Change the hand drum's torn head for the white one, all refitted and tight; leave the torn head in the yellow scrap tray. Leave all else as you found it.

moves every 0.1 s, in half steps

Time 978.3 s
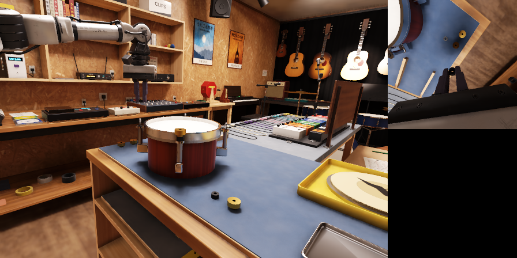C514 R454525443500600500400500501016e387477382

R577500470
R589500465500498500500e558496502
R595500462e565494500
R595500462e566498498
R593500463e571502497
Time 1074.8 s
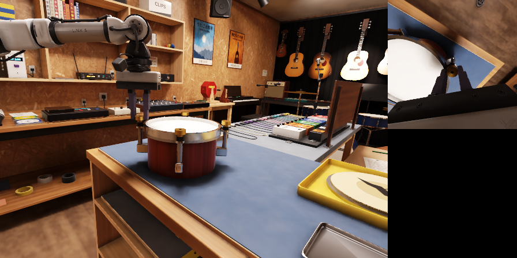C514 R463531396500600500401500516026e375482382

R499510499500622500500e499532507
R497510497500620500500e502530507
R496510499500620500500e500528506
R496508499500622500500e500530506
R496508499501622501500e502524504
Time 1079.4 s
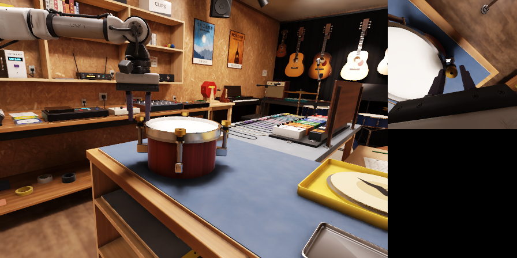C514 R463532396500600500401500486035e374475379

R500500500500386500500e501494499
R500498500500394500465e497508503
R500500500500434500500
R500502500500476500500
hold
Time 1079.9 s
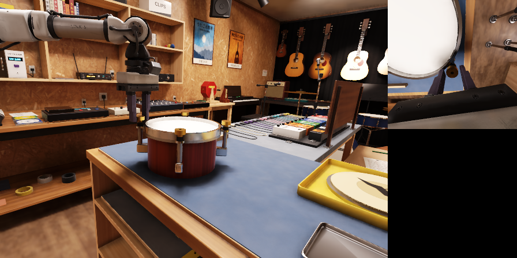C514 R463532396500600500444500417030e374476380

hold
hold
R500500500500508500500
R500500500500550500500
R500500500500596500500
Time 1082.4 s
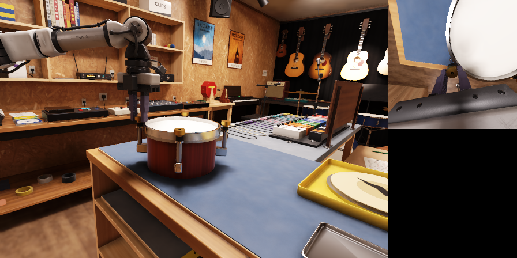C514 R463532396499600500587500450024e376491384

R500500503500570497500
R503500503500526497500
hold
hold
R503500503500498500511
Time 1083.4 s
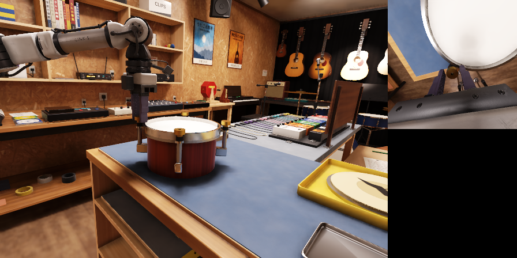C514 R463532396499600500567500426035e376491384

R500500500501492499500
R500500500500452500500
R500500500500410500500e496482496
R500500500500390500500
R499498499500386500500e494478495
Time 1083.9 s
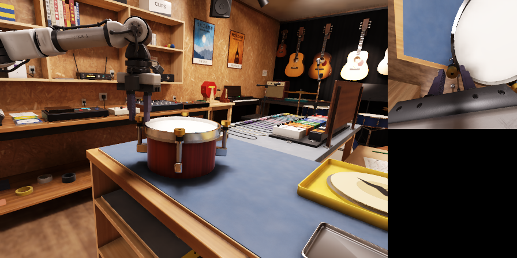C514 R463532396500600500599500483035e375489383

R500500500500386500500
R499500501500386500500e495474493
R500500500499384499500
R499500499499384501500e498474493
R500500500499386501500
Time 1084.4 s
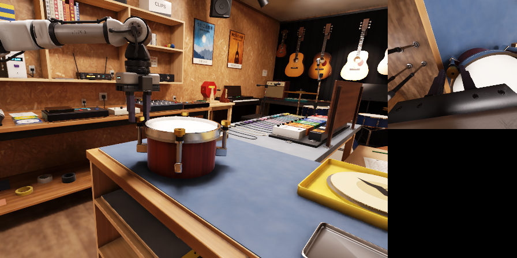C514 R463532396500600500570500572035e374483382

R500498500500386500500e500470492
R500500500500386500500
R500500500500386500500e499466489
R500500500500386500500e501480493
R500498500500386500500e500500500
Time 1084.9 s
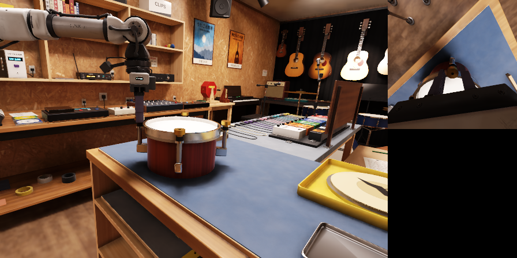C514 R463532396500600501460500592035e374475379

R500500500499386501500
R500500500499386501500e501502501
R500500500500386500500
R500500500500386500500e499496499
R500500500500386500500e500508503
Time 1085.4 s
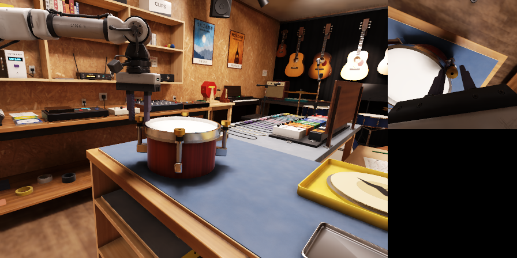C514 R463532396500600500400500509035e374475379

R500500500500386500500
R500500500500386500500e500502500
R500498500500394500465
R500500500500434500500e501502501
hold
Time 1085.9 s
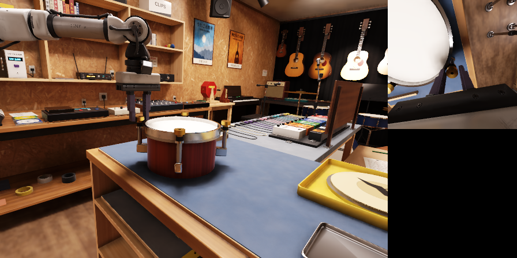C514 R463532396500600501426500433025e375476379

hold
R500500500499500499500
hold
R500500500500508500500
R500500500500550500500
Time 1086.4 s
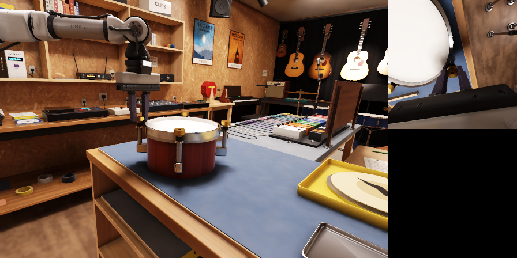C514 R463532396500600500421500438024e374476380

R500500500500596500500e503524508
R500500500500616500500
R500500500500618500500e500528508
R500500500500620500500
R500500500501620499500e500524506
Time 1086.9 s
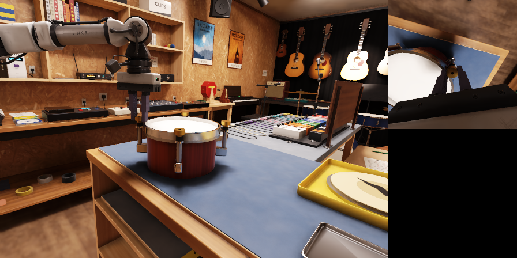C514 R463532396500600500404500530024e375484382

R500500500501620499500
R499500499500620500500e499522504
R499500499500620500500
R499500499499620499500e502522504
R500500500499620499500e499496499
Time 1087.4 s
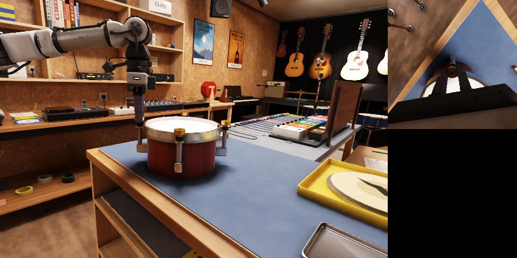C514 R463532396500600500485500599024e376490383

R500500500499620499500e497488497
R500500500500620500500
R499500501500620500500e497518503
R499500501499620499500e499494499
R499500501499620499500e496484496
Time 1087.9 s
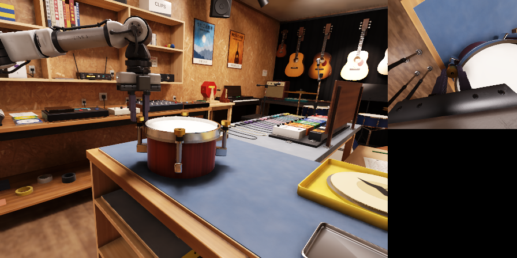C514 R463532396500600500583500556024e376490383

R499500501501620499500
R499500501501620499500e500516503
R500500500501620499500e497488497
R500500500501618499500e497488497
R500500500500620497500e497506500
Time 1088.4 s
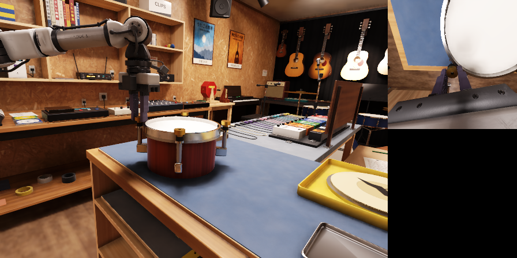C514 R463532396499600500580500440024e375489383

R500500500499612499500
R500500500500570500500
hold
R500500500499504499500
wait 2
R500500500500500500511
hold
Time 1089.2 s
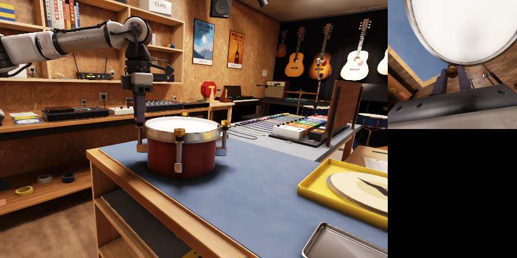C514 R463532396499600500548500412024e376492384

hold
hold
hold
hold
R500500500499492499500
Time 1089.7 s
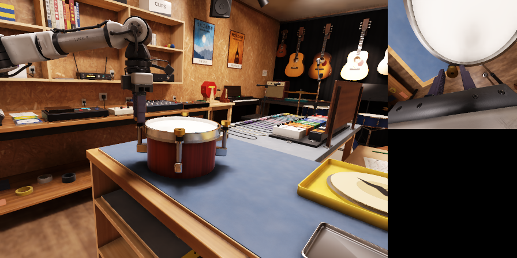C514 R463532396499600500548500412035e376492384

R500500500500454500500e497488497
R501500501500412500500
R500500500500392500500e494478495
R500500500500386500500
R500500500500386500500e497476494
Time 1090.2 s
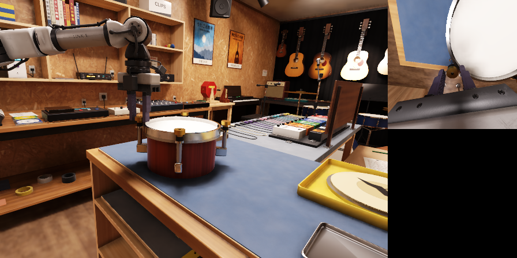C514 R463532396500600500595500470035e375488383

R500500500500388500500
R500500500499388501500e498472493
R500500500499388501500
R500500500500388500500e497472492
R500500500500386500500
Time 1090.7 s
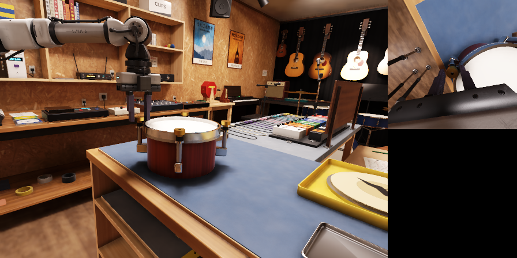C514 R463532396500600500573500568035e374481381

R500500500500386500500e498470490
R500500500500388500500
R500500500499388501500e500490497
R500500500499388501500
R500500500500388500500e500494497
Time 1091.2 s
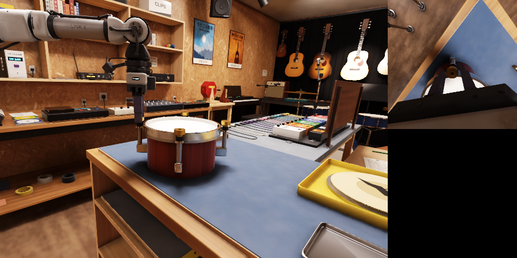C514 R463532396500600500476500597035e375476379

R500500500500388500500e499508501
R500500500500388500500
R500500500499388501500
R499500499499386501500e500504503
R500500500500386500500
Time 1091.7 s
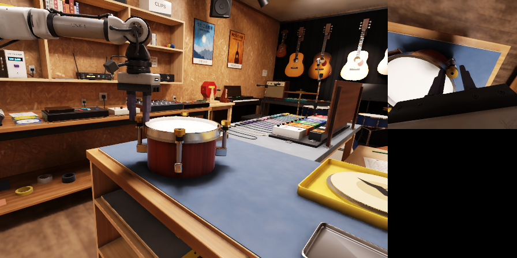C514 R463532396500600500407500537035e375475379

R500500500500388500500e499506501
R500500500500388500500
R500500500500388500500e500494497
R499500501500396500500e500508503
R500500500500434500500
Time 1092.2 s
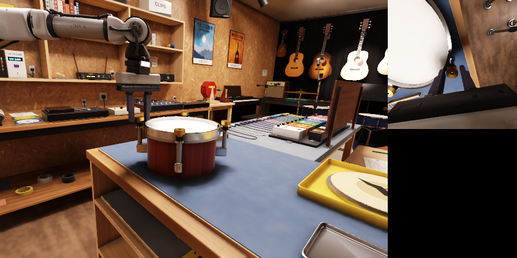C514 R463532396500600500427500431035e374476379

R500500500500476500500
hold
hold
R500500500500454500500
R500500500499414501465
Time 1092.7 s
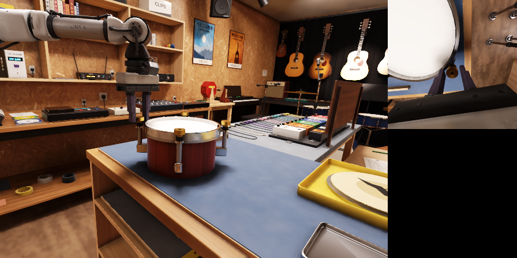C514 R463532396500600500438500421035e374475379

R500500500499436501500
R500500500500476500500
hold
R500500500
hold
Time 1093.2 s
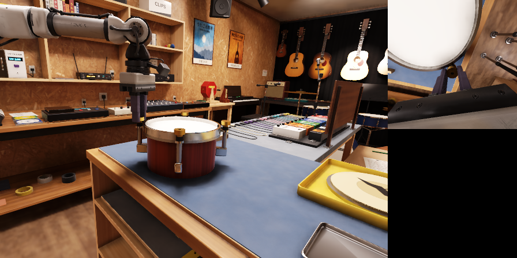C514 R463532396499600500472500404024e375474379

R500500500500508500500
R500500500501548499500
R500500500501592499500e498526509
R500500500500612500500
R500500500500614500500e500528508
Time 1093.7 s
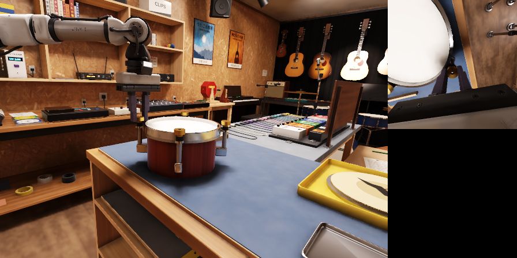C514 R463532396500600500418500442024e375479380

R500500500500614500500
R500500500500616497500e499526507
R500500500500616497500
R500500500501614499500e500524506
R500500500501614499500
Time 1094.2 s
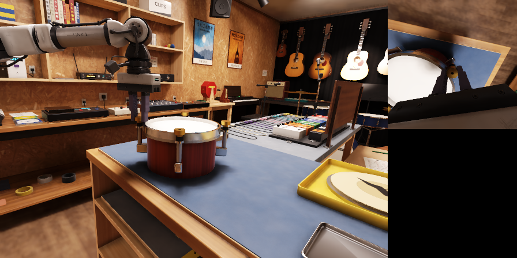C514 R463532396500600500406500535024e375486382

R500500500500614500500e499522504
R500500500500616500500
R499500499499616499500e502520504
R499500499499614499500e494492497
R499500499499614499500e496484496
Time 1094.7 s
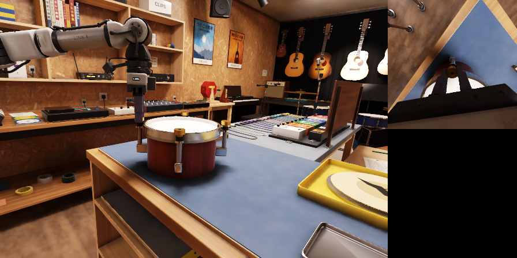C514 R463532396500600500497500600024e375489383

R500500500499614499500
R500500500499616499500e500516503
R500500500499616499500e497502500
R499500501500614500500e497488497
R499500501500614500500e499496499
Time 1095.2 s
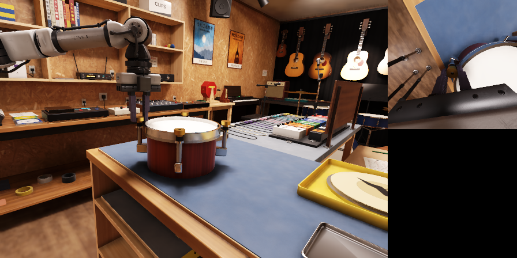C514 R463532396500600500587500550024e375489383

R499500501500606500500
R500500500499568499500
hold
hold
hold
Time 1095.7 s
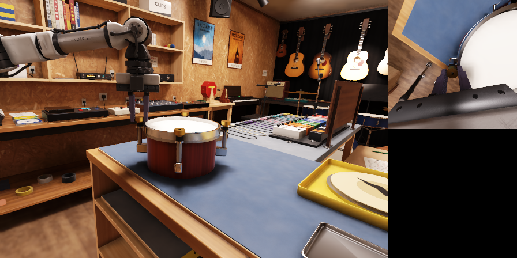C514 R463532396500600499599500512024e376492384

R499500501501550499500e497486497
R499500501501592499500e494476495
R500500500500568500500
R500500500500526500500
hold
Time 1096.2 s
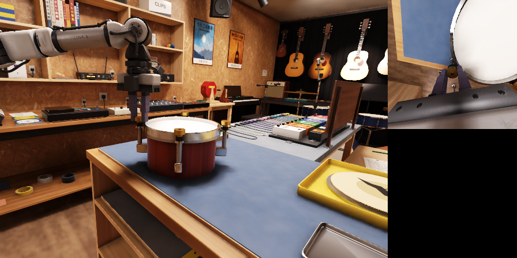C514 R463532396500600500595500469024e375489383

hold
R500500500500528500500e500500500
R500500500500548500500
R500500500500536500500
hold
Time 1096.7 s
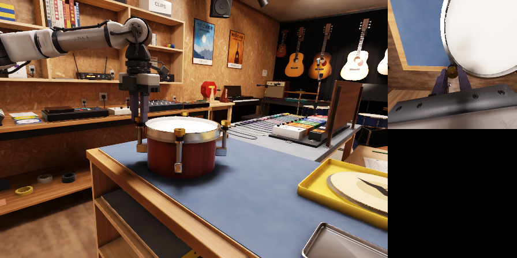C514 R463532396500600500586500449024e376490383

hold
R500500500500504500512
hold
hold
hold
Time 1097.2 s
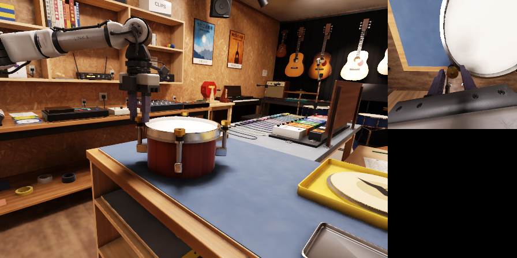C514 R463532396500600500586500448036e376490383

hold
hold
R500488500
R500474500
R499460499e498466493
R496448496500500500508e495440485
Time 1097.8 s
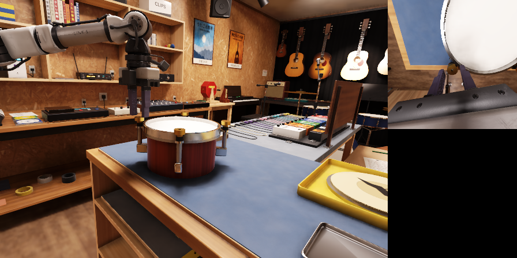C514 R463527396500600500585500448036e376487383

R484432482e484438480
R470422470500500500518e474450479
R459424459e466462477
R455432454500500500513e462468476
R461444459e468476479
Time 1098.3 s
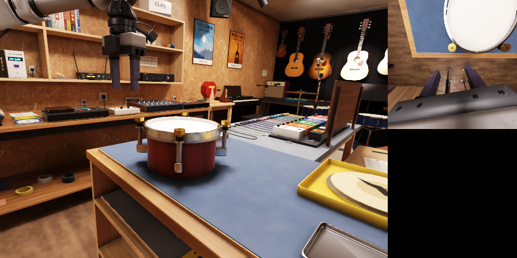C514 R455508388500600500585500448060e369473377

R470460470e477482484
R484480485
R496494496
hold
hold
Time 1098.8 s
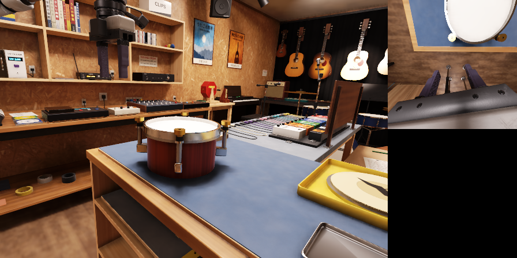C514 R451502384500600500585500448060e365471375

hold
hold
hold
hold
hold
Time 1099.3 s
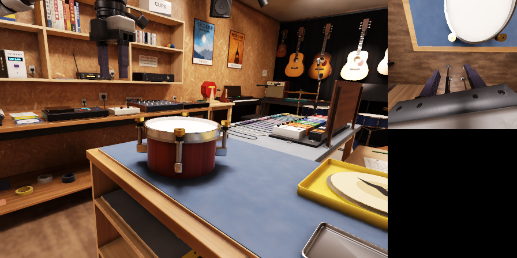C514 R451502384500600500585500448060e365471375

hold
hold
hold
hold
hold
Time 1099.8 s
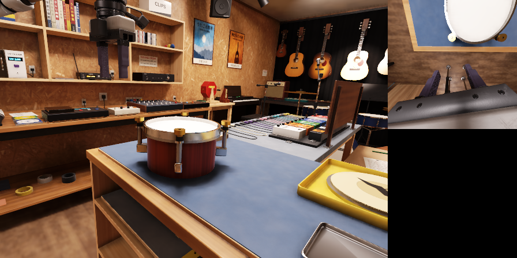C514 R451502384500600500585500448060e365471375

done
